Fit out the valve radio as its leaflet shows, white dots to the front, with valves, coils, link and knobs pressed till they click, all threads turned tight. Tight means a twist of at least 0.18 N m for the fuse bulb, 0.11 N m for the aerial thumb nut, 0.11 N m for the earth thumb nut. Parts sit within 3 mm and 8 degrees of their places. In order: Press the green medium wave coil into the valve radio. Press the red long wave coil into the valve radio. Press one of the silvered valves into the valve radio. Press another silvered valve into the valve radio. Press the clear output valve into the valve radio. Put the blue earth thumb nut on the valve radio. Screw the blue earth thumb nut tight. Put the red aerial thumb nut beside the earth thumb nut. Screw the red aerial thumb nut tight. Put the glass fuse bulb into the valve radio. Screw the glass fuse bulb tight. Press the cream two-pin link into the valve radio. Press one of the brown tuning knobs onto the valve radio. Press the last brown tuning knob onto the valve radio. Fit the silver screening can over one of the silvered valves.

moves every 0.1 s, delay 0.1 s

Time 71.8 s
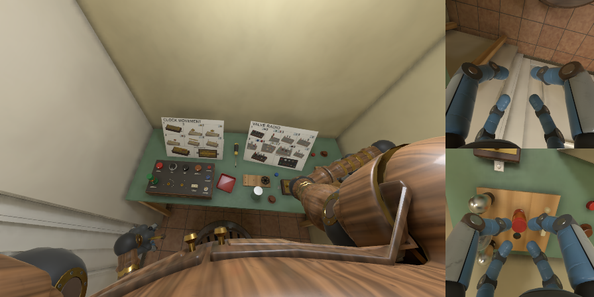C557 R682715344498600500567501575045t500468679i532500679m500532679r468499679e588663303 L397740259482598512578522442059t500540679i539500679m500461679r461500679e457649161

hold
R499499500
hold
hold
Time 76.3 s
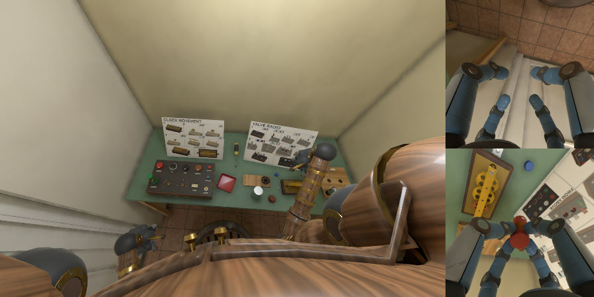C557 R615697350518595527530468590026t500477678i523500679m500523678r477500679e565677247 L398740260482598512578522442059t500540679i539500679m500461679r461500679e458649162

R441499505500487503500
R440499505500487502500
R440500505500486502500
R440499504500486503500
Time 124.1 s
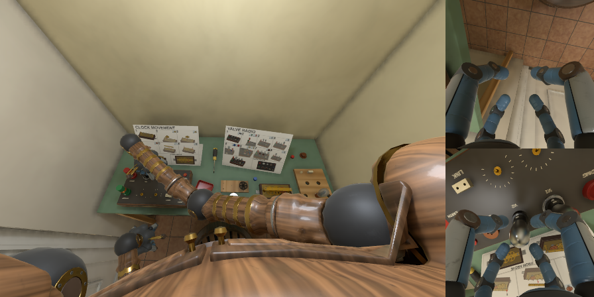C557 R402707343501600498466502594060t500460679i539500679m500540678r460499679e485644282 L399740259482598512578522442059t500540679i539500679m500461679r461500679e459649161

Re490492488
R502491499e490493489
R501474499e491493493
R506460500e495495496
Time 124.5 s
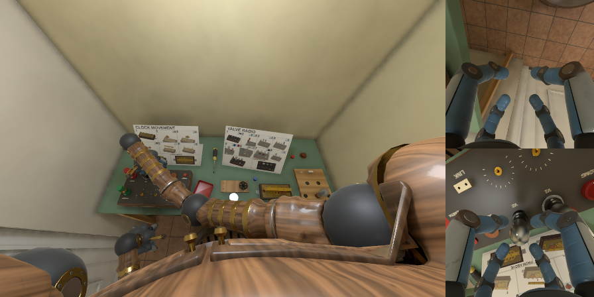C557 R402704343501600498466502594060t500460679i539500679m500540678r460499679e481641277 L399741259482598512578522442059t500540679i539500679m500461679r461500679e459649161

R517456500e500501495
R532461500501500500500e509511493
R548472500501500501500e520522491
R558484500502500503500e530529488
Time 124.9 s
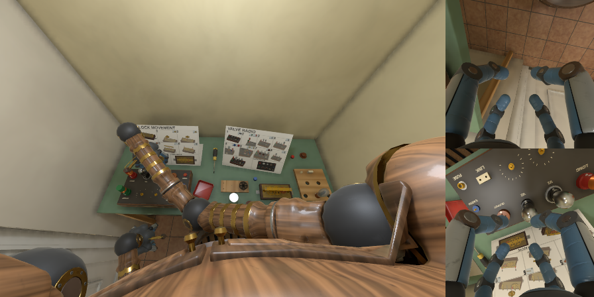C557 R412687344500600500466500594060t500460679i539500679m500540678r460499679e482643274 L399741260482598512578522442059t500540679i539500679m500461679r461500679e460649161

R563493500504500505500e535532480
R564498500506501507500e540533478
R562503500507501507500e550535482
R559505500507502507500e558533488
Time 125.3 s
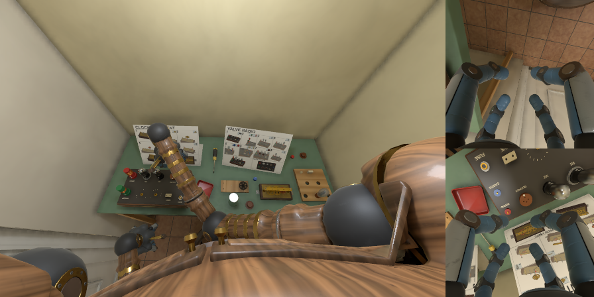C557 R438684345489599508467489594060t500460679i539500679m500540678r460499679e498658265 L399740260482598512578522442059t500540679i539500679m500461679r461500679e459649161

R554506500506504507500e560529492
R551507500506506506500e562525496
R547506500505507505500e562520499
R543505500503508504500e560515503
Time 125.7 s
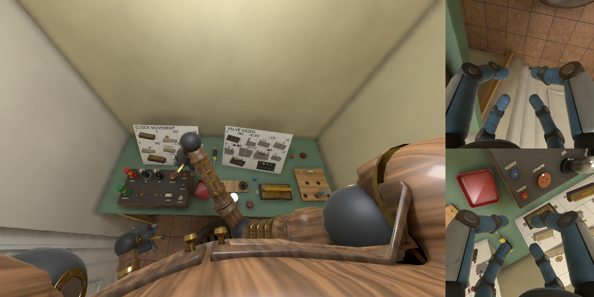C557 R460687346480596519475476594060t500460679i539500679m500540678r460499679e525672261 L398741260482598512578522442059t500540679i539500679m500461679r461500679e459649162

R542505500502508504500e562511508
R547507499501510503500
R554508499500512502500
R559508499499513501500
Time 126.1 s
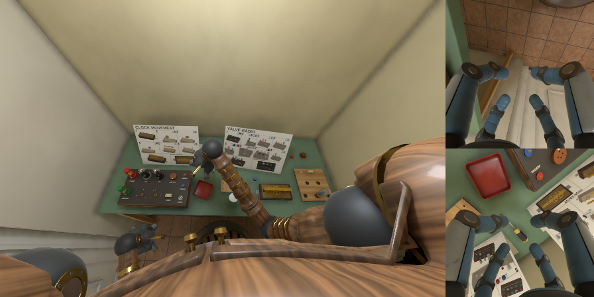C557 R480689346478594526491472596060t500460679i539500679m500540678r460499679e554677265 L398741260482598512578522442059t500540679i539500679m500461679r461500679e459649162

R561509498498515500500
R561509497497516500500
R560509496497516500500e560487490
R560510495498517500500e557484485
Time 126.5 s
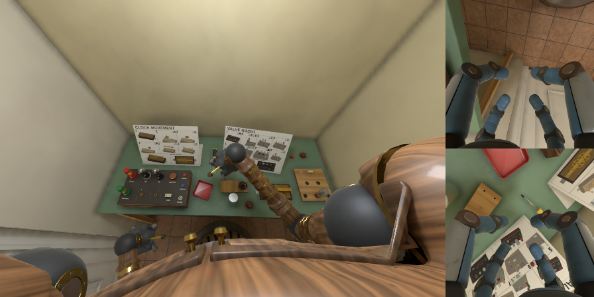C557 R506693345484595528513474596060t500460679i539500679m500540678r460499679e584674266 L398741260482598512578522442059t500540679i539500679m500461679r461500679e458649161

R560510494498518500500e551483478
R559510494499518500500e544483473
R559510493499518500500e538482469
R559510492499518500500e532482466
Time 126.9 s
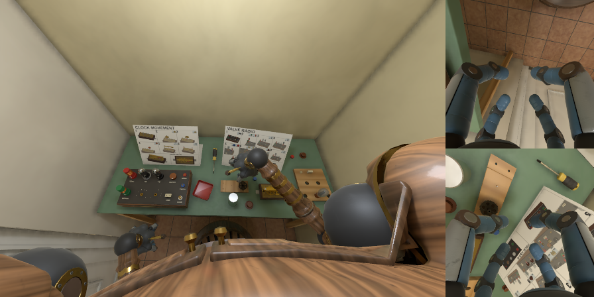C557 R532698343491595530539476589060t500460679i539500679m500540678r460499679e608666257 L398740260482598512578522442059t500540679i539500679m500461679r461500679e458649162

R558510491499518500500e527481464
R558510491499518499500e522481464
R558509490499518499500e517482464
R558508490499518499500e512483463
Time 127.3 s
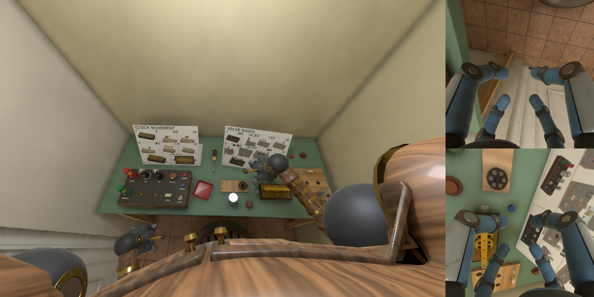C557 R559702340500595530562477575060t500460679i539500679m500540678r460499679e620658241 L398740260482598512578522442059t500540679i539500679m500461679r461500679e458649162

R558506490500518498500e508484464
R558505489500518498500e505485467
R558505488499517499500e502487470
R558503488497517500500e500490476
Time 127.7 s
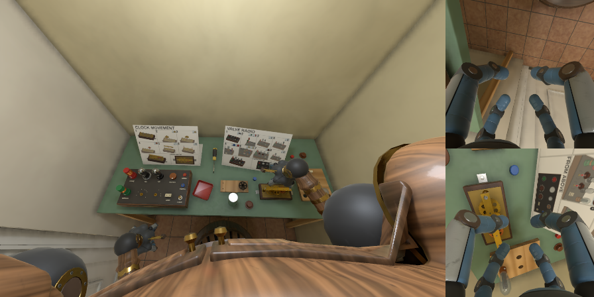C557 R585705335509596528580476555060t500460679i539500679m500540678r460499679e624650225 L398740260482598512578522442059t500540679i539500679m500461679r461500679e458649162

R558502487494516501500e499493483
R558501487493515502500e500495490
R558499487492514503500e506493495
R558499486491513505500e513489499
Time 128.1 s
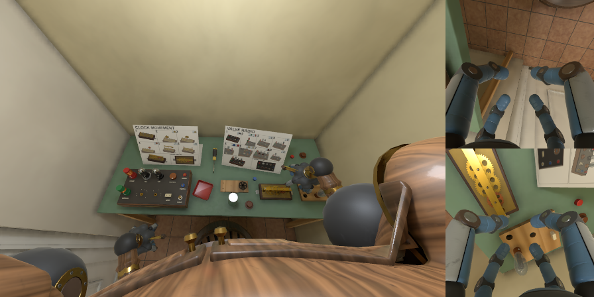C557 R611706329511598517592483536060t500460679i539500679m500540678r460499679e624647217 L398740260482598512578522442059t500540679i539500679m500461679r461500679e458649162

R559498486491513506500e514489502
R559498486493511506500e513489502
R558499485494507506500e513488501
R552501486496504504500e511490500
